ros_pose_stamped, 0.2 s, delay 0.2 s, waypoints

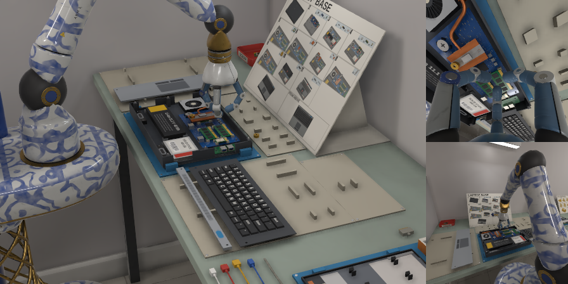R 496 -37 43, -1 0 -100, 49 -87 0, 22, tips 0 -19 133, 17 10 132, -16 10 133. Base. Camera -69 -1615 832, 29 84 -46, 94 -34 -3
pose: {position: {x: 0.4964, y: -0.0370, z: 0.0430}, orientation: {x: -0.967, y: -0.254, z: 0.004, w: 0.001}}
gripper: {position: 0.0223}
thumb: {thumb_x: 0.0000, thumb_y: -0.0190, thumb_z: 0.1325}
index: {index_x: 0.0166, index_y: 0.0095, index_z: 0.1321}
middle: {middle_x: -0.0164, middle_y: 0.0100, middle_z: 0.1329}
base: {forward: 0.0000, left: 0.0000, turn_left: 0.000}

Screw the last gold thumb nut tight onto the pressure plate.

pose: {position: {x: 0.5205, y: -0.0591, z: 0.0427}, orientation: {x: -0.817, y: -0.577, z: 0.004, w: 0.003}}
gripper: {position: 0.0215}
thumb: {thumb_x: 0.0000, thumb_y: -0.0194, thumb_z: 0.1326}
index: {index_x: 0.0167, index_y: 0.0096, index_z: 0.1321}
middle: {middle_x: -0.0165, middle_y: 0.0100, middle_z: 0.1330}
base: {forward: 0.0000, left: -0.0004, turn_left: 0.000}
